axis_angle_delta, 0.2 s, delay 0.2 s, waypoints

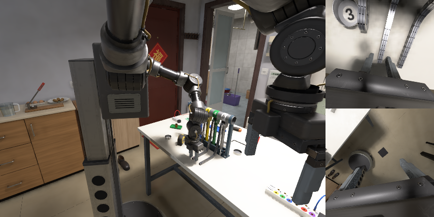R 344 -532 420, 0 0 -100, 0 -100 0, 110. L 407 48 13, 9 5 -100, 47 -88 0, 35. Base. Camera 115 -745 623, 12 94 -33, 99 -12 0

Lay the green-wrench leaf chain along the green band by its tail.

right position: 0.0 0.0 0.0
left position: 0.0 0.0 -0.1; rotation: -0.77 0.52 0.37 0.1; gripper: 0.0
base: 0.0 0.0 0.0
